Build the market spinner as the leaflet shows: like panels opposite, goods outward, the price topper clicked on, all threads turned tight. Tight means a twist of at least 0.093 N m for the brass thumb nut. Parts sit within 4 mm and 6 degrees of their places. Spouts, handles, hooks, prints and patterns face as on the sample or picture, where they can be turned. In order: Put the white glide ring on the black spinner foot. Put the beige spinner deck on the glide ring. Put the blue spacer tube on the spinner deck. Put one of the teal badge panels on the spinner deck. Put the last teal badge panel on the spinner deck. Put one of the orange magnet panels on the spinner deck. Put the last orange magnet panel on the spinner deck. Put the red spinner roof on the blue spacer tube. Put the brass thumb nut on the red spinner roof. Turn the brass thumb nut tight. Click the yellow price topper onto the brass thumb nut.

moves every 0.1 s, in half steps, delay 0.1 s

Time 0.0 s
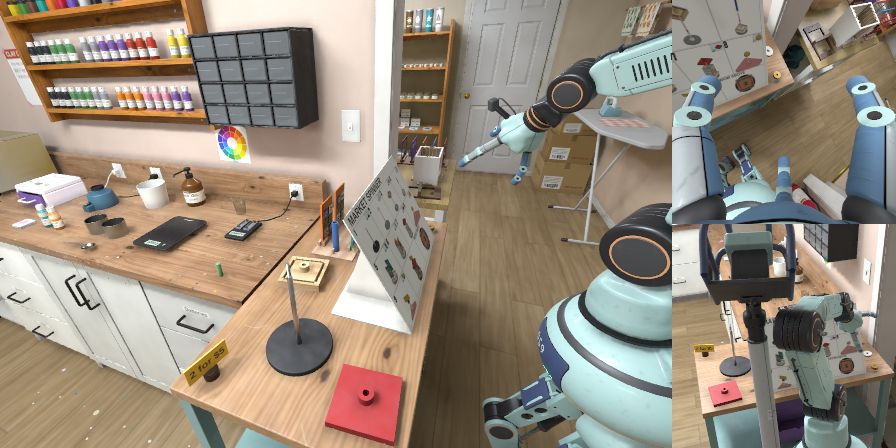C529 R602565445482573566596499527142t500418647i571541647m429541647e653496330

hold
R500492500
R497478501e500482500
R497466501e502464501
R495464502e501458503
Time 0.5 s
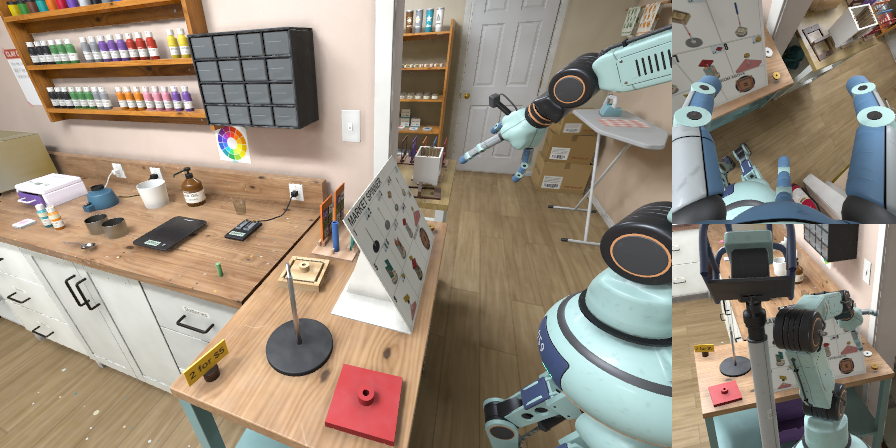C529 R602562444482573566596500527142t500418647i571541647m429541647e653495329

R497480501e500470500
hold
R508500497
hold
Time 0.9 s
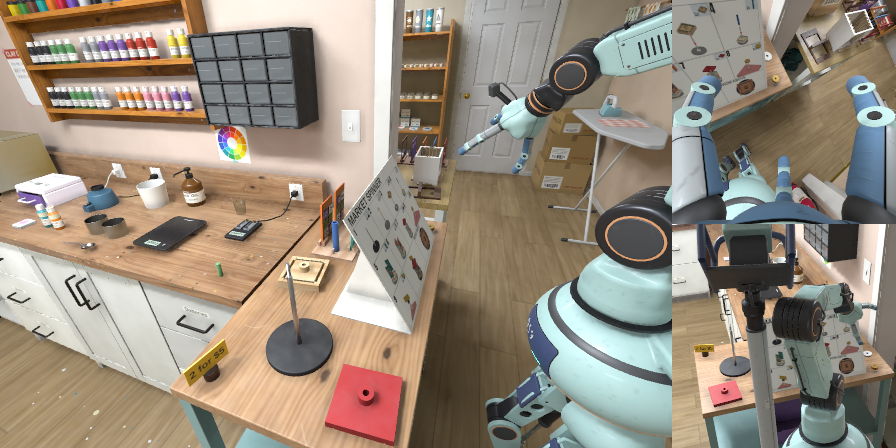C529 R601558445482573566596499527142t500418647i571541647m429541647e653488330

hold
hold
hold
R498502499501498498500
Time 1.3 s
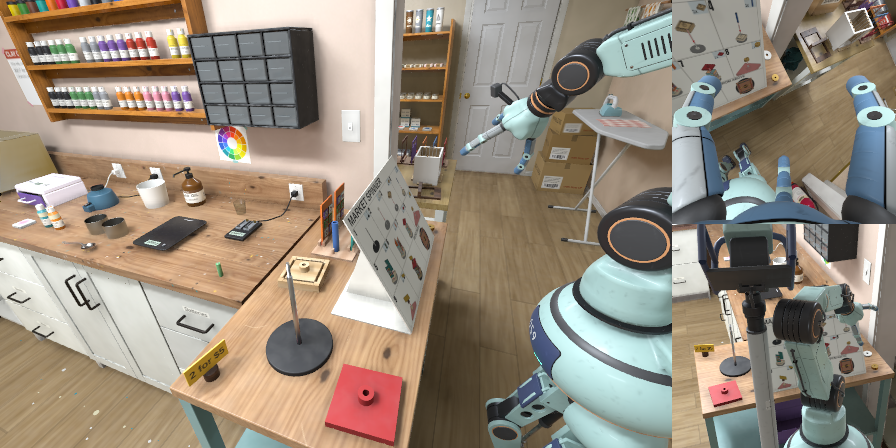C529 R602558445482573566596499527142t500418647i571541647m429541647e654489329

R497502496500494496500
R490504493500486491500
R483506490500480487500
R480510486500472482500
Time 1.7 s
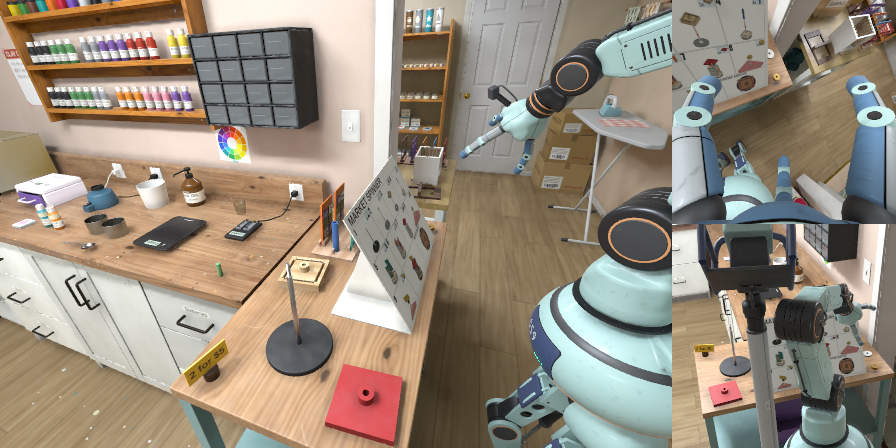C529 R600559443481574565594495534142t500418647i571541647m429541647e654489330

R477510484500466478500
R472512480500460473500
R469510481501454470500
R467508486504452469500
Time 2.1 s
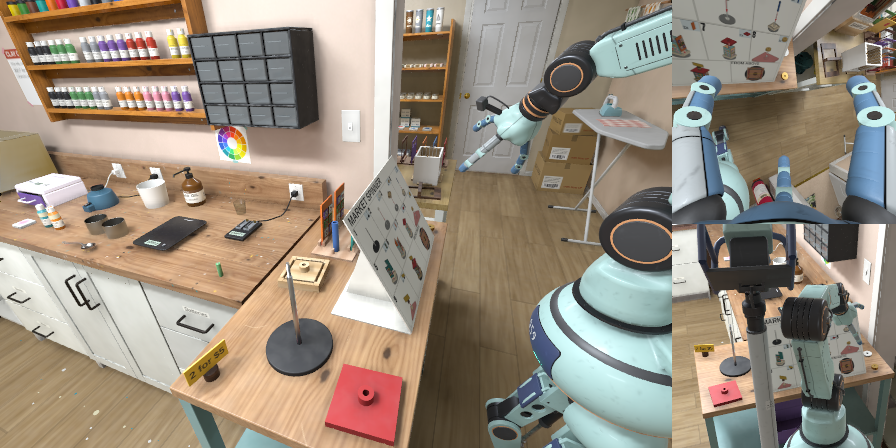C529 R595561439478578559579478557142t500418647i571541647m429541647e656488333

R466504492505450467500
R465502499506446465500
R463500502508442466500
R461498503508438464500
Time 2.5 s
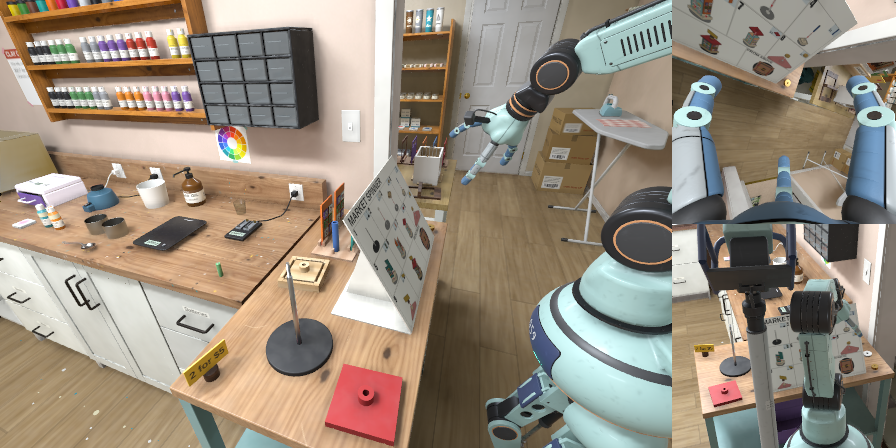C529 R587562438477581554543459580142t500418647i571541647m429541647e655486339

R461498503508438464500
R458500504508434464500
R457500506511430463500
R454500507512428466500
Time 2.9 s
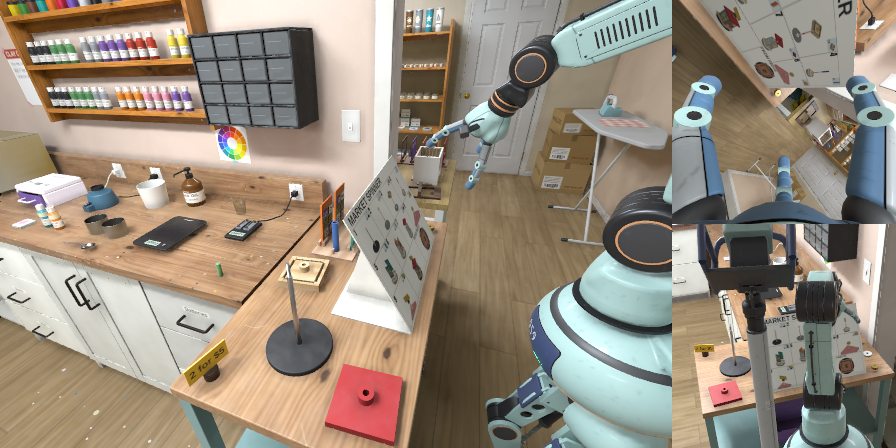C529 R579562439475584547489449585142t500418647i571541647m429541647e651483347

R454502504510426465500
R452504503512426466500
R452504503513426468500
R453504502513426468500
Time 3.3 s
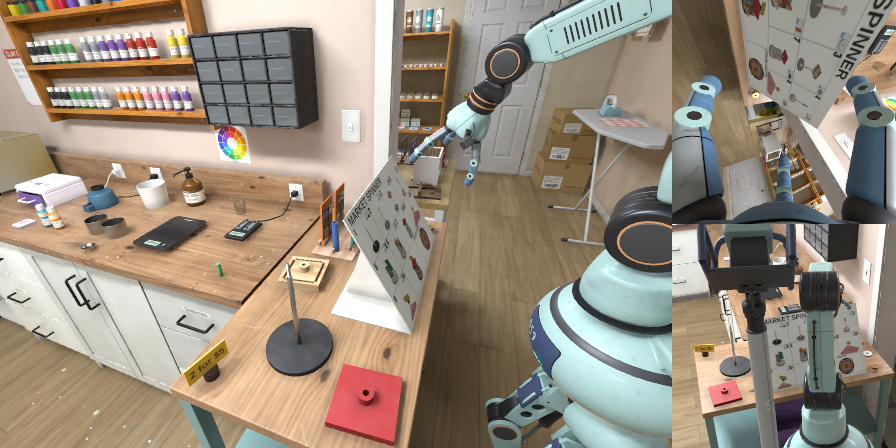C529 R568563440474587541434453559142t500418647i571541647m429541647e645481355

R452506499512426470500
R452508499511426472500
R454508498512426475500
R455508496511430477500
